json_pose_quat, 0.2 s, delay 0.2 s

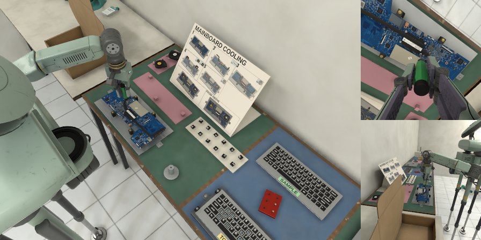R 534 224 145, 0 0 -100, -54 84 0, 20. Base. Camera 227 -494 974, 38 45 -81, 76 -65 0
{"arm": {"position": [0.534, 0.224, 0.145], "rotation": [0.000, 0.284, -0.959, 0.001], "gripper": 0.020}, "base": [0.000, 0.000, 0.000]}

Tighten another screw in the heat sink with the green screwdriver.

{"arm": {"position": [0.534, 0.224, 0.149], "rotation": [0.001, 0.520, -0.854, 0.001], "gripper": 0.000}}
